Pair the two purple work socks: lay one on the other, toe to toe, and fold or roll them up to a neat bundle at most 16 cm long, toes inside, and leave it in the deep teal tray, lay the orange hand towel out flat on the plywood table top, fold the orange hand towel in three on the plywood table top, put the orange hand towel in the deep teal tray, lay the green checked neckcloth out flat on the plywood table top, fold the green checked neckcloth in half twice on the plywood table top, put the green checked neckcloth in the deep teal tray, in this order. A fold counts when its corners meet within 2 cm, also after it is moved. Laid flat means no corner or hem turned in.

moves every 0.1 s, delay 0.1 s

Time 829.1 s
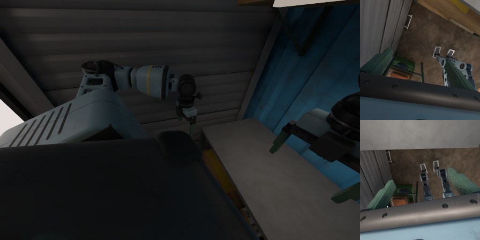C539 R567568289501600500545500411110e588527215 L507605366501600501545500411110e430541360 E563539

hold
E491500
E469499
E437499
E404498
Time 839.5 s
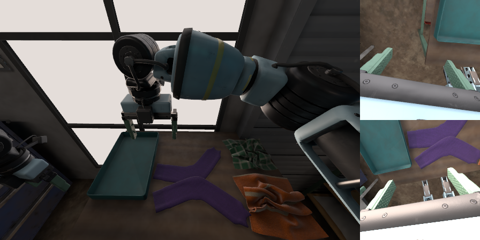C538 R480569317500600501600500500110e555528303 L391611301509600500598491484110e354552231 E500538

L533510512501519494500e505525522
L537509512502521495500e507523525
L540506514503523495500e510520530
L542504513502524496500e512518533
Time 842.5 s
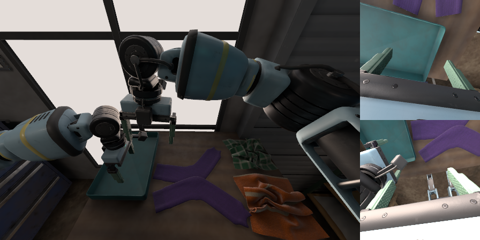C538 R477570313490599492599510496110e558529303 L449609318500600500500500400110e381559283 E500538

R487498484487506513500e513508502
R487496483484507514500e513511503
R486492482483507515500e516512502
R486490482481509516500e517513502
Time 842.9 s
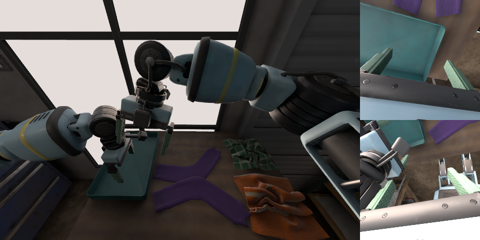C538 R472569306470592475595527485110e563533304 L449609318500600500500500400110e381559283 E500538

R486484483479511517500e519512501
R487480485477513517500e520515501
R488475488475514517500e521516500
R490471493473515517500e520517500
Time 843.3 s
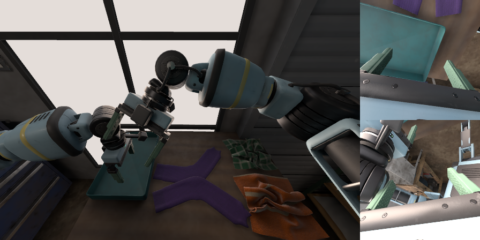C538 R465563299444570456582540459110e571539305 L449609318500600500500500400110e381559283 E500538

R493467500470517516500e521518499
R496466507468518515500e523518497
R500464514466519515500e525518495
R504466523465521514500e525519494
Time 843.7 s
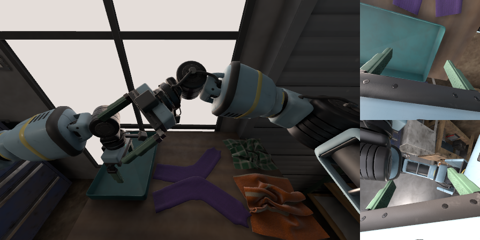C538 R462549298419533451558531425110e580546304 L449609318500600500500500400110e381559283 E500538

R508470533465522513500e523518494
R512473542465523512500e525515492
R517479550465524511500e523513492
R522484557466525510500e522511491
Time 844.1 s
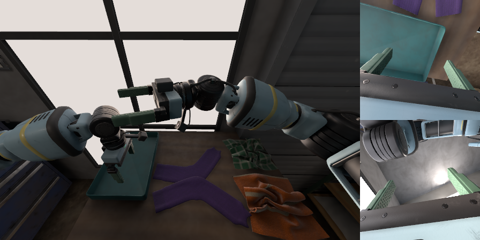C538 R465535312404495474526493404110e591553301 L449609318500600500500500400110e381559283 E500538

R528493562466526508500e521511490
R533500562466526507500e521509489
R538511560466526506500
R543520557466526505500e521507488
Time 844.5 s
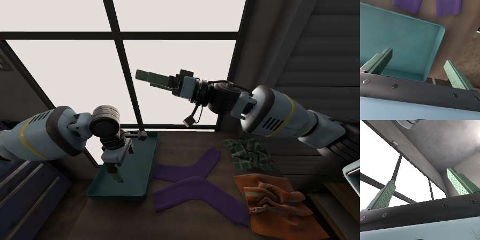C538 R477531338404480519494446416110e601557297 L449609318500600500500500400110e381559283 E500538

R548529553466526504500
R551538545466525503500
R553544536466524502500e519506487
R554549527466523501500e518506487
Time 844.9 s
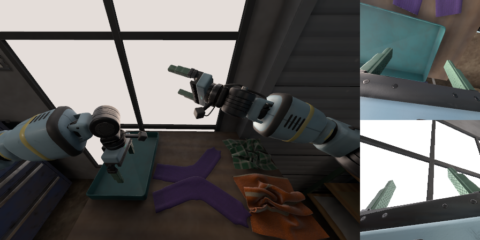C538 R497543361421496561475412460110e609559292 L449609318500600500500500400110e381559283 E500538

R554553517466522500500e517504486
R554553507468521499500e516503486
R552553497469520498500e515502486
R551555488468519497500e515503486
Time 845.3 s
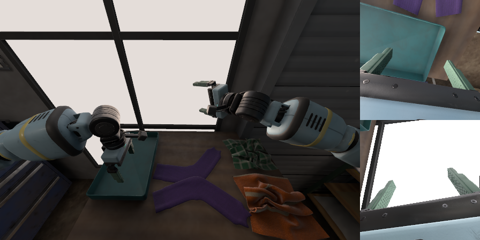C538 R521565369444530577471406516110e617561285 L449609319500600500500500400110e381559283 E500538

R548549481470518496500e513501487
R545547475471516495500e512501488
R542541469472515495500e512500488
R538536465474513495500e511500488
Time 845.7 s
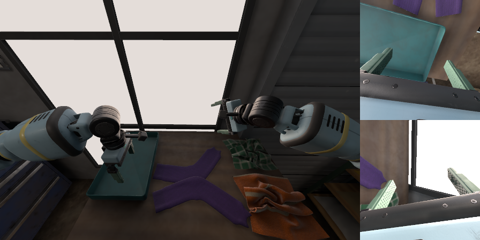C538 R542588361467567567478426563110e624562279 L449609318500600500500500400110e381559283 E500538

R535530463476512494500e510500488
R533526462477510494500e509500489
R529522462478509495500e508500490
R526517464480508495500e507500491
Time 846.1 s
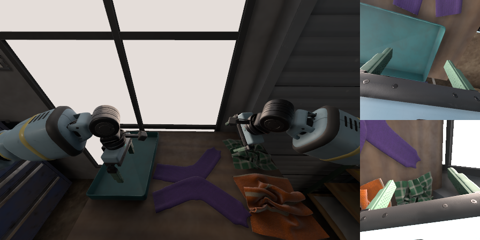C538 R558601345483589543487455588110e628562274 L449609318500600500500500400110e381559283 E500538

R523512466483507495500e506499491
R520510468484505495500e505500492
R518507472486504495500
R515505476488504496500
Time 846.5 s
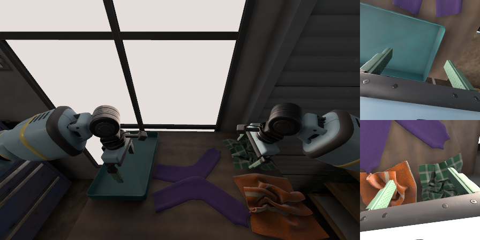C538 R569608330493598519495481598110e631562270 L449609319500600500500500400110e381559283 E500538

R512503480490503497500
R509502483492502497500
R507501488494502498500
R504500492496501499500
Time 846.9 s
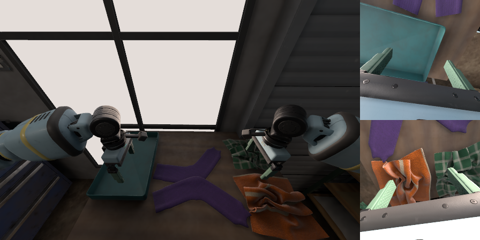C538 R574609321499600503499497600110e633562267 L449609319500600500500500400110e381559283 E500538

R502500496
hold
hold
R500501501 L500501500
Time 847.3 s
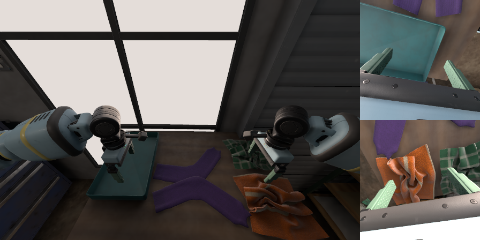C538 R575609319500600500500500600110e633562267 L449609319500600500500500400110e381559283 E500538

R500507500e498519502 L500507500e502522501
R500515500499500500500e496540503 L501515499499501500500e504546502
R500519499e495548504 L501519499e506555503
R500512501e494540504 L500512501e507546502
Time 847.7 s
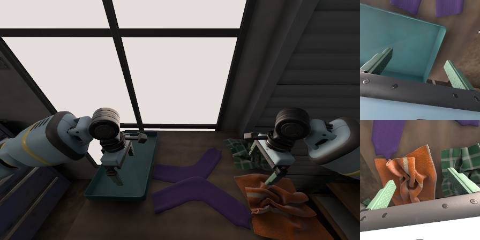C538 R575610316499600499500501600110e633566265 L449610316500600499500499400110e381565281 E500538

R501503501501500499500e495527502 L500503501501500500500e507532500
R500498501e496512501 Le505515500
Re499503500 L500499500
R500501500500500500500
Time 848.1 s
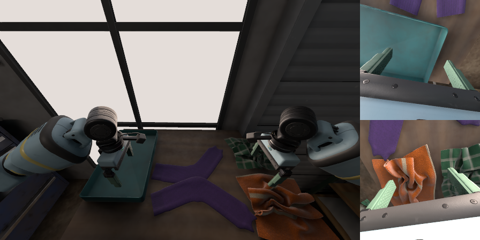C538 R575607314500600500500500600110e631574264 L449607314500600500500500400110e384575280 E500538

hold
R499501499500500500482 L501501499501500500482
R491509487501501500500e504497496 L514509491501501500500e503497504
R481519472502503500469e506499491 L529520481501503500470e508494510
R477525463502504500500 L538525475502504500500e516501513
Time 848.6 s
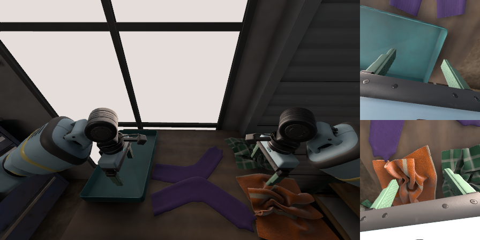C538 R574609312500600500501500600092e631574263 L452609313500600500499500400092e385575280 E500538

R475526462501504500477 L540526473502504500477e523512513
R475526463501504500500 L540526473502504500500
R475526463502504500480 L539526474502504500481
R476524464502504500500 L537524476502504500500
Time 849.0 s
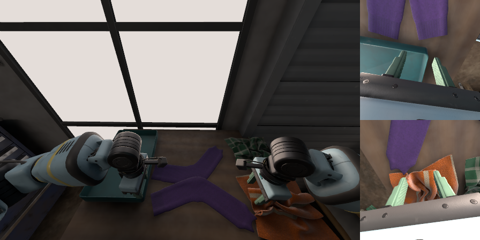C538 R563620296501600503507497600055e631578260 L468620302500600503493503400055e394579286 E500538

R479522468501504500500 L534522478502503500500
R486515479 L522515485501502500500
L508506494
R499501499500500500500
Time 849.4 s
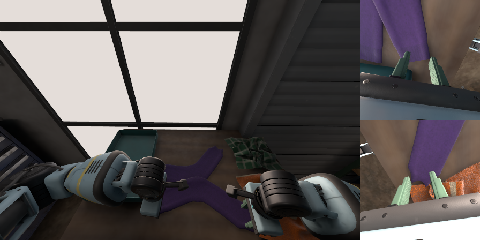C538 R555629283501600506512494599040e628586259 L482629293500600506489506401040e406586289 E500538

hold
L500500500
R500505502 L499505499
R500511504 L498511497500501499500
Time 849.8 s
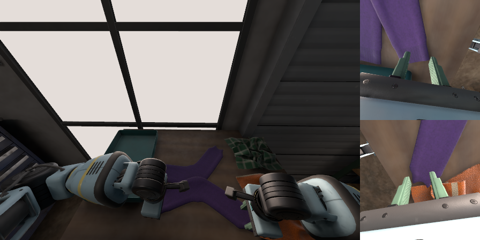C538 R555629283501600506512494599040e628587259 L482629293500600506489506401040e406587289 E500538

R500516500 L497516496
R500518494 L497518496
R500517494 L498517497
R500514498500500501500 L499513498500500499500
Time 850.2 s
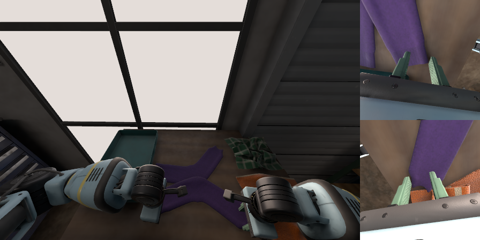C538 R555635282501600506512494599040e628589256 L481635291501600506488506401040e404589286 E500538

R500512500 L500511499
R500510500 L500511500
R500507499 L500507500
hold
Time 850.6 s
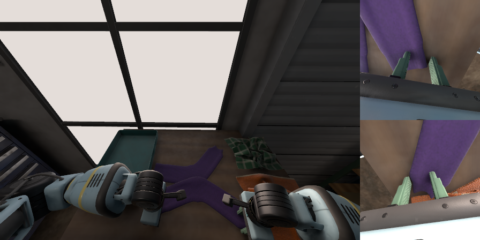C538 R555640282500600506512494599040e628590255 L481640291502600506488506401041e403591285 E500538

hold
L500506500
R500504500500500500491 L500505501501500500490
R500504502 L500505503
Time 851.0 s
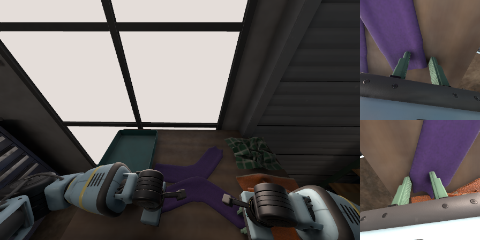C538 R555640282500600506512494599040e628590255 L481640291501600505488505401040e403591285 E500538

R501504505501500500484 L501505507501500500490
R501504508 L501505509
R501504507500500500490 L501505507500500500490
R501505507 L500505507
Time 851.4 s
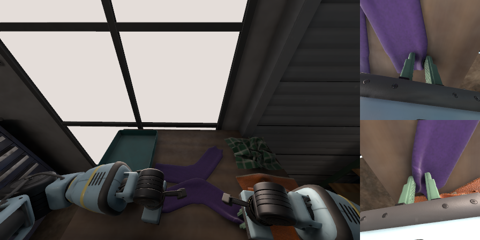C538 R555640283500600506512494599022e628590255 L481640292501600506487506401022e404591285 E500538

R501505505499500500494 L500505505499500500494
R501505507 L500505507
R501505506 L500506505
L500506504
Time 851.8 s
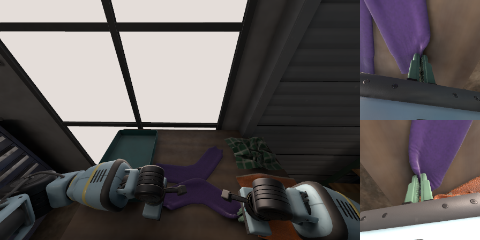C538 R555640286500600506511494599005e628590256 L482640295502600506488506401004e404591286 E500538

hold
hold
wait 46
R501503502 L500503502
R501489502 L500489502
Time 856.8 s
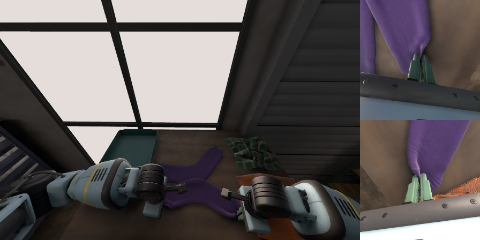C538 R555640287500600506511494599005e628590256 L482640295502600506487506401004e404591286 E500538

R501475501 L500475502
R500478500 L500478500501500500495
L499492499
hold
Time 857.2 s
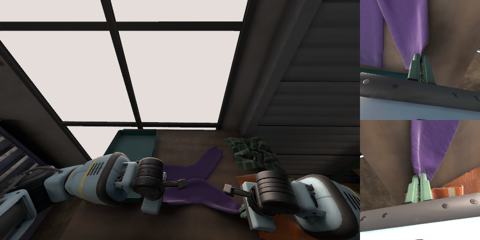C538 R555633286500600506512494599004e628588258 L482632295502600506488506401003e404588287 E500538

hold
hold
hold
R501484508499500500500 L502484507498500501500
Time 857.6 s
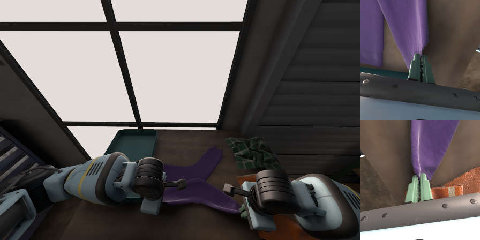C538 R555633286500600506512494599004e628588258 L481632295502600506488506401003e404588287 E500538

R501467515498500500500 L503467515497500501500e506473516
R501461520497500500500e498477522 L503461519497499501500e505463519
R501463520496499500500e499467524 L503464516496498500500e504462516
R501467525495496500500e497467524 L504467513494495500500e505467513
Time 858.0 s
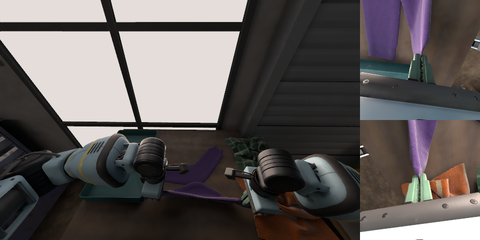C538 R555620293500600503512497599004e627582264 L482619301500600502489502401003e406578293 E500538

R501471530494492500500e494469524 L504471512493492500500e506475510
R500479535492489500500e489473525 L504479508492489500500e505481507
R500484538491487500500e486472526 L504484505491487499500e503483504
R500489540491485499500e481474526 L504489503491485499500e502489503
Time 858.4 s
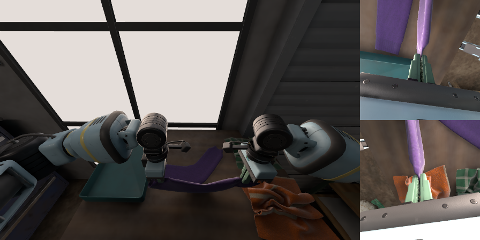C538 R556608307501600492498508600004e624569275 L484608305501600492502492400003e408566297 E500538

R500492541491484499500e477475527 L503493501490483499500
R499494542490483499500e473474527 L504494500490483499500
R500494539491485500500e472477524 L503495500491484499500
R500496524495491500500e482486514 L502497500494490499500
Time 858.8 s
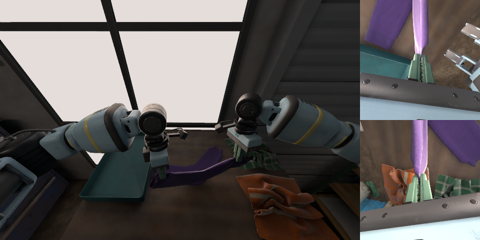C538 R555605324506597478475523594004e614557286 L486604306506597478525477406003e409564298 E500538

R500502508e494495505 L501501500
R500512503e499500501 L500511501
R499521505e497505502 L498521505
R497524512 L495525512
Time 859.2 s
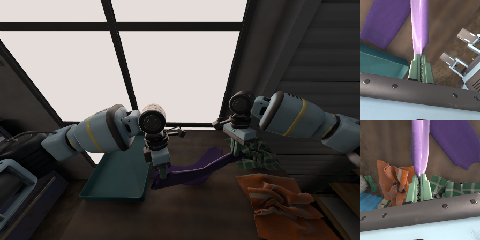C538 R555607329508597475470526592004e609554290 L486607306509596475530473408003e409566298 E500538

R495524518 L493524517
R493522522 L493521522
R492520524 L492520523
R492520524 L492520524
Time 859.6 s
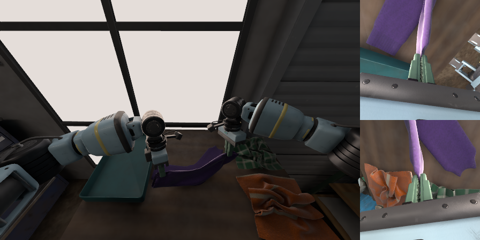C538 R553617337508597475470526592004e604558293 L483616314509596475530473409003e408570296 E500538

R493520524 L492520523
R494519523 L492519522
R494519521 L493518520
R494518520 L493518520
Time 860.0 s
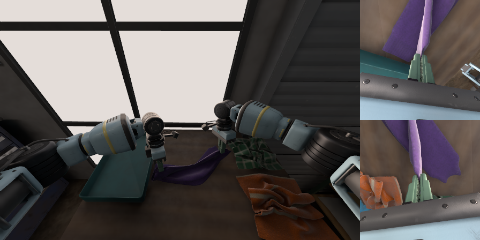C538 R550625347508596475470526592004e593562298 L480625324509596475530473409003e410572296 E500538

R494518520 L493518520
R494519521 L493519519
R494518520501499500507 L494518518501500500510e508501502
R496511512 L496511511501500501508
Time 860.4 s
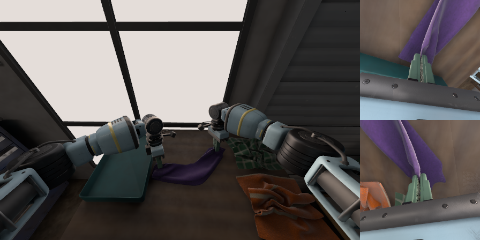C538 R547633355508596475470526592007e580566301 L477633332508596475530473409003e413575296 E500538

hold
L500500500500500500500
hold
hold
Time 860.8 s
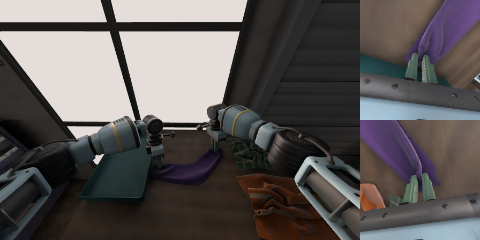C538 R547635357508597476469526592011e574567302 L476635334508597475530474408011e414575297 E500538

hold
hold
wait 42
R500499501500500500508 L500499501500500500509
R498494505501500500500 L498494506501500500500
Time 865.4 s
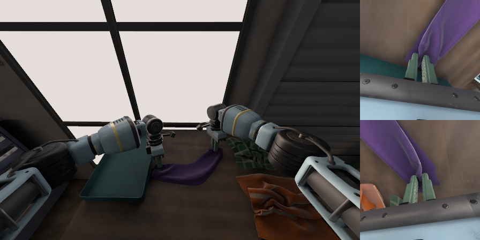C538 R547635357508597476470526592011e574567302 L476635334508596475530474408011e414575297 E500538

R496487511503501501508 L496487510503500501513
R496482514506502502500 L492481512506501502500
R497481514507505502505 L488478509508502502503
R500486508506512501500 L479480496507504502500
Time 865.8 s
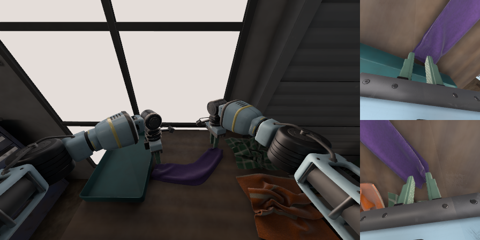C538 R545629362506598481471519594029e573564302 L474629338506598481530480407027e413572297 E500538

R502494501504519500505e517494498 L469484481505506502503
R504499496503524500500 L461485471504508501500
R505499494502527500505 L458484466504509500503
R505501492502528500500 L458486464504509500500
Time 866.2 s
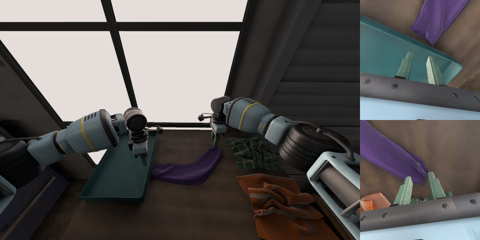C538 R546627362501599487500513599039e580562301 L460621330503599489521489403033e398568292 E500538

R505501493502528500506 L458486464504509500503e454488467
R506501493501528500500 L458486465503509501500e457486464
R506501493501528499505 L458485465503509501504
R505501493502528499500 L458485465503510500500
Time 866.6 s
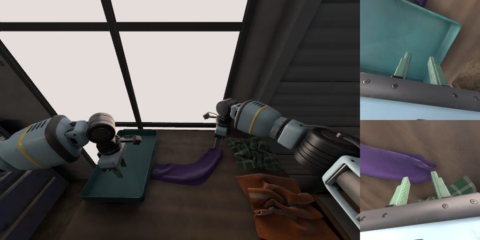C538 R549627360496599491541510591050e590563299 L441615315501600496508496400040e378563278 E500538

R505502493502526500500 L461487467503509500500
R503500496501516500500 L476492479
L492497493500502501500
R500501501
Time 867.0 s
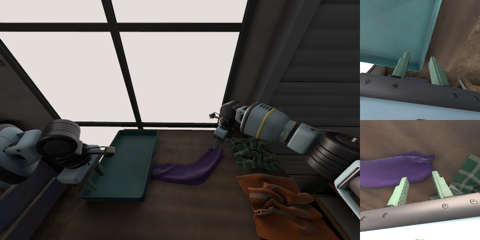C538 R550628358495600495566507575050e596564297 L428610304500600500498500400040e365559261 E500538

L501501501
hold
hold
R502512502
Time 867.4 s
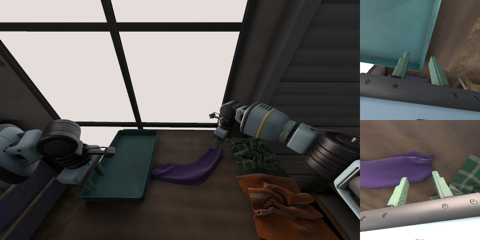C538 R550628358495600494566508575050e596564296 L428610304500600500497500400040e365559261 E500538

R504524504e495508501
R504527503499500500500
R502521503
R501517502
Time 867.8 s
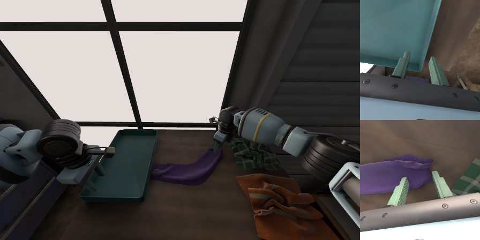C538 R551636358495600493566508575050e594567296 L428610304500600500497500400040e365559261 E500538

R500514500500500500488
R499507498
R497506495500500500490
R495506494500500501490
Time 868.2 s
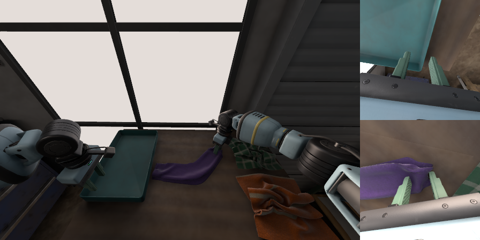C538 R551640359495600494566508575037e593569297 L428610304500600500497500400040e365559261 E500538

R495506493499500501490
R495506493499500500490
R495506493499500500490
R495506493499500500490
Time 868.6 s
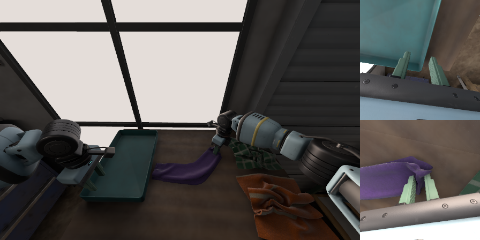C538 R549640357495600494566508575017e594570296 L428610304500600500497500400040e365559261 E500538

R495506493499500500491
R498506495500500500495
hold
hold
